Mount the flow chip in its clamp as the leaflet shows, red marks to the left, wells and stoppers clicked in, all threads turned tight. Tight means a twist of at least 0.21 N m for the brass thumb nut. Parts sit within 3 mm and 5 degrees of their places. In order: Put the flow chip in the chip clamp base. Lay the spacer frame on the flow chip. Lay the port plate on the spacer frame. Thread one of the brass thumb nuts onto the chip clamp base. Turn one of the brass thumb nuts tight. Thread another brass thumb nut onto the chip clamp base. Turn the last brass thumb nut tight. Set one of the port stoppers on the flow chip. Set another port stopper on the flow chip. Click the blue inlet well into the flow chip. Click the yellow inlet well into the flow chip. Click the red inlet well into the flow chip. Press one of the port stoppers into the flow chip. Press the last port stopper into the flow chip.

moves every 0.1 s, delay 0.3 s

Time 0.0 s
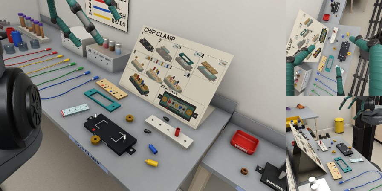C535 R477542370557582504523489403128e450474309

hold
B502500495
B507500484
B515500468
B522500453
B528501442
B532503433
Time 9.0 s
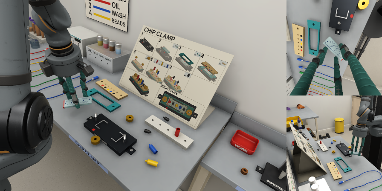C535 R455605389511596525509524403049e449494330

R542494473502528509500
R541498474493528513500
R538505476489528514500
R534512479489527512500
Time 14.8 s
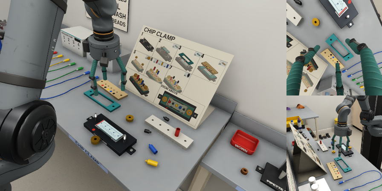C535 R475608414501600501436502423102e461509357

R501518499
R500510500
hold
hold
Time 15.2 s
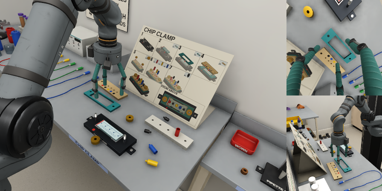C535 R475617415500600499436500424102e462516364

hold
hold
hold
R496501502500500500493
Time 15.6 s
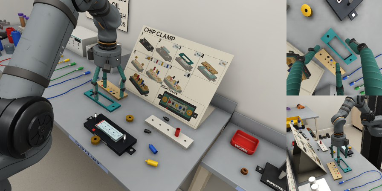C535 R475618415500600500436500423102e462516364

R492503503
R489504504500499500500
R490505504
R494510503
R498514501
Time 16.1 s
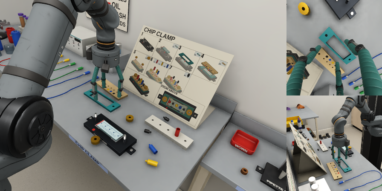C535 R472619416500600500436500423095e460517365

R500513500
R501508500
R500503500
hold
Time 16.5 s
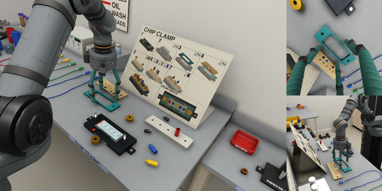C535 R471624417500600500436500423095e460519368

hold
R500500500500500500477
hold
hold
hold
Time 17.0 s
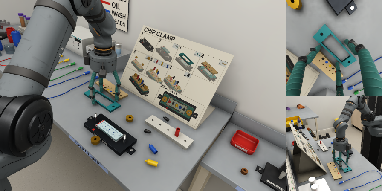C535 R471624417500600500436500423095e460519368

hold
hold
hold
R500500500500500500492
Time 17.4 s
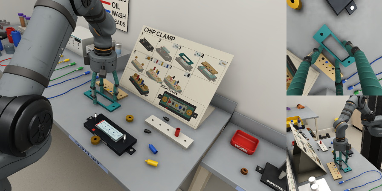C535 R471624417500600500436500423079e460519368

hold
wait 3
R501487497505500498500
R502473492510500495500
R505463480514501493500
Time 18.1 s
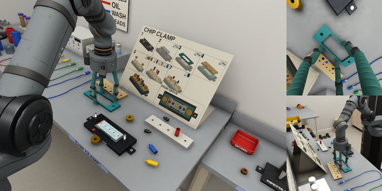C535 R471624417500600500436501423078e460519368

R509462468515501493500
R514469459515501493500
R516478453512500493500
R515485450505500497500
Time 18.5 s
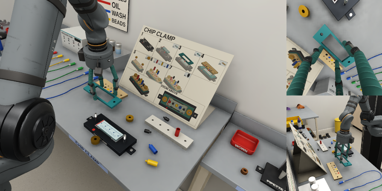C535 R472610410510598520437522426078e457503347

R515491450496501502500
R517497452488501506500
R517501454484500508500
R514506460483500509500
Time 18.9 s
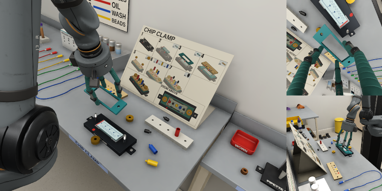C535 R479602389515594529438532429078e459495323

R511510469483501508500
R507514482487501506500
R503514493492500504500
R500509498
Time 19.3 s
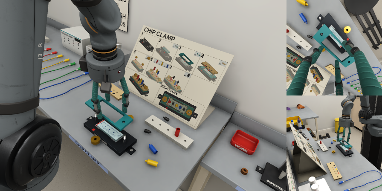C535 R485604371503600507435508425078e465496322

R500503500499500500500
hold
hold
hold
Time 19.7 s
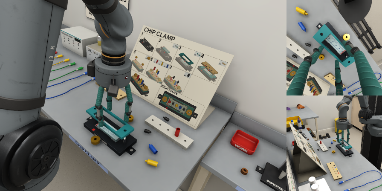C535 R485609370500600500435500424078e467498326

R500501500
R500502500
R500504500
R500506500
R500506499
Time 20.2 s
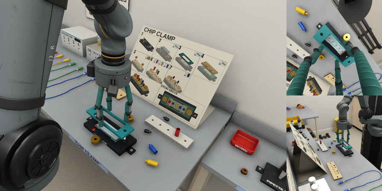C535 R486609370500600500435500424078e468498327

R500506500
R500506500
R500506500
R500506500
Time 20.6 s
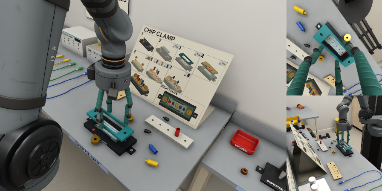C535 R486612370500600500434500424078e468499328

R500506500
R500505500
R500504500
R500503500
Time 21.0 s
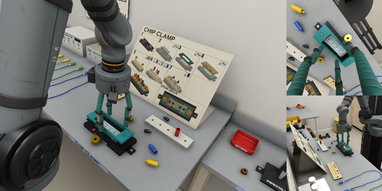C535 R486614370500600500435500424078e469500330

R500503500
hold
hold
hold
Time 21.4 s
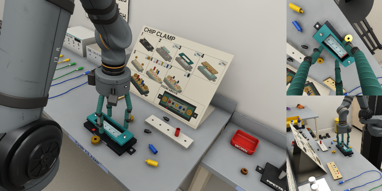C535 R486616370500600500435500424078e469500331

R500503500
R500506500
R500507500
R500507500
R500505499
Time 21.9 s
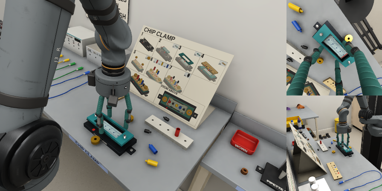C535 R486618370500600500434500424078e470501332

R500503500500500500517
R500501500
hold
R500500500
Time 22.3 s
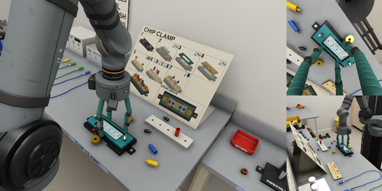C535 R486620369500600500435500424078e470502333

hold
hold
hold
hold
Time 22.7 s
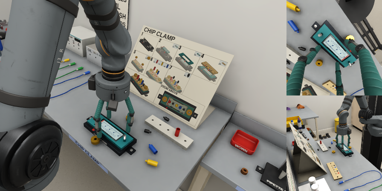C535 R486620369500600500434500424095e470502333

R499489506507500496500e494493482
R498479515514501493500
R496476528517502492500
R495480544517502492500
R495485554516501492500
R494490555515501493500
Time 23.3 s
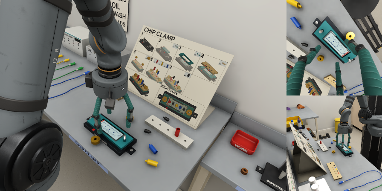C535 R485614374507599513434514426095e466498325

R494492556508502497500
R494495558499502501500
R495498558492501505500
R495500554488501507500
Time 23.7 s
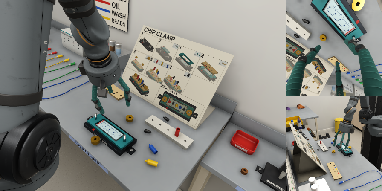C535 R483608396518593533436537433095e461498333

R495501548488501507500
R496503543489501506500
R497504539490501505500e495539554
R498509532491501504500e496543547
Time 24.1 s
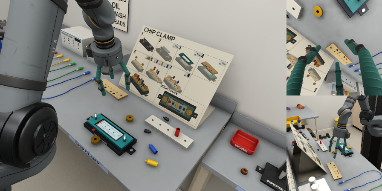C535 R482607420511597520431522430095e461510357

R499515525492501504500
R501518516494501503500
R501518508
R501513503
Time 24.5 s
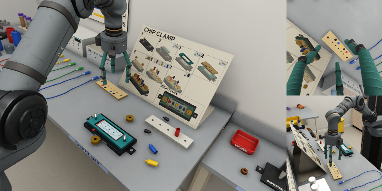C535 R480611435502600504430504429095e461530378

R501505500
hold
hold
hold
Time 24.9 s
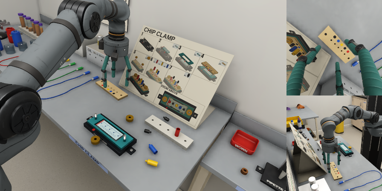C535 R481618437500600500429500430095e461537382

hold
hold
R502504497
R502508494
R502512495
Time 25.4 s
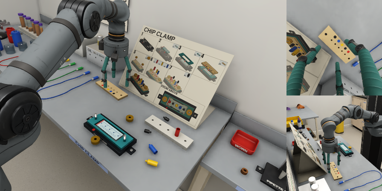C535 R481618438500600500429500430095e461536382

R501515498
R500513500
R499509500
hold
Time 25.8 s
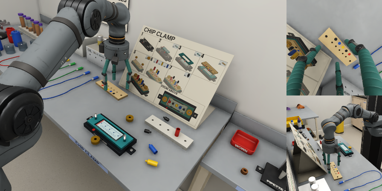C535 R481622436500600500429500430095e462536381

hold
hold
R501500500500500500477
hold
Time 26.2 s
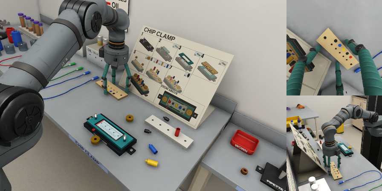C535 R481625436500600500429500430095e462536381

hold
hold
hold
hold
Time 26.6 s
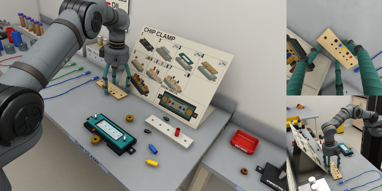C535 R481625436500600500429500430083e462537381

hold
R500500500500500500492
hold
hold
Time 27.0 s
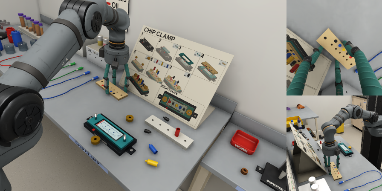C535 R481625436500600500429500430079e462537381

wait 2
R500488497504500498500
R500476492508499496500
R502467480511499494500
R504467468512499493500
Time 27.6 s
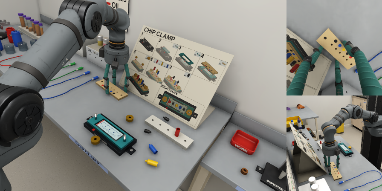C535 R481623436501600502429502430078e462533379

R505473458513499493500
R505480452512498493500
R506486449512499493500
R507490448511499493500
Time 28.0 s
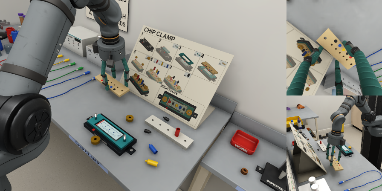C535 R482610424512597522431524431078e460509358

R505493448505498497500
R505495449496499501500
R507498451489499504500
R507500451486499507500
